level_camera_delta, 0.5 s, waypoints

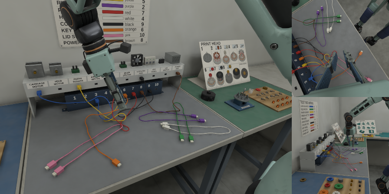R -67 296 494, 34 94 7, 19 1 -98, 26. Base. Camera 1263, 3 49 87, 100 -6 0

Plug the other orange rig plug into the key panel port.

R484531423500573504500 B500500500
